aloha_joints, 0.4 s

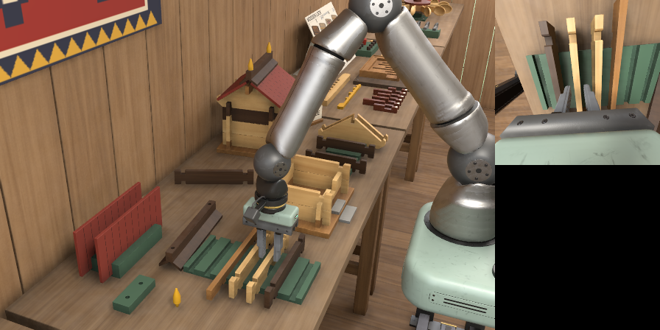R joints -6 34 23 122 -26 29 -41, 423 181 58, 0 0 -100, 100 -1 0, 24. Torso joints 532. Base. Camera 78 1155 787, 34 -83 -45, -92 -38 1
[-0.104, 0.585, 0.395, 2.132, -0.447, 0.507, -0.723, 0.22, 0.532, 0.000, 0.000, 0.000]

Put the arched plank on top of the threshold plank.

[-0.136, 0.634, 0.355, 2.131, -0.481, 0.456, -0.693, 0.22, 0.532, 0.000, 0.000, 0.000]
